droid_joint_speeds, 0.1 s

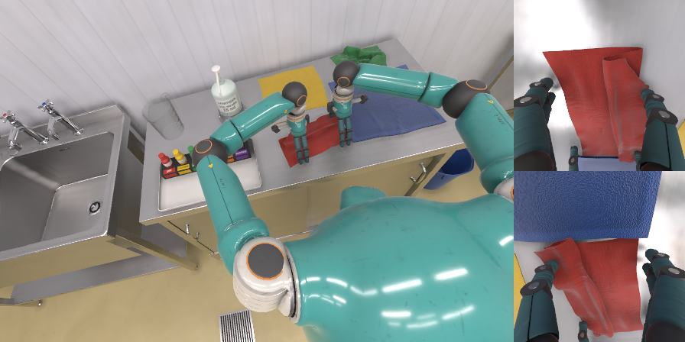R joints 80 38 -60 83 79 -95 -121, 509 -98 922, 0 0 -100, -100 0 0, 126, tips 0 -71 147, 12 73 147, -12 73 147. L joints 86 37 -70 87 -95 90 67, 483 59 921, -1 -1 -100, 100 0 -1, 126, tips 0 72 147, 12 -74 147, -12 -74 147. Torso joints 482. Base. Camera -52 177 1665, 53 6 -85, -18 -97 -18

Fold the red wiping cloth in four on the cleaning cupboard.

[0.01, 0.02, 0.03, -0.03, 0.05, -0.02, -0.05, 0.00, 0.000, -0.038, -0.004, 0.000, 0.013, -0.001, 0.000, 0.000, 0.000, 0.03, -0.01, 0.02, -0.05, 0.03, 0.04, -0.04, 0.00, 0.000, 0.023, -0.017, 0.000, 0.000, 0.000, 0.000, 0.000, 0.000, 0.001, 0.000, 0.000, 0.00]
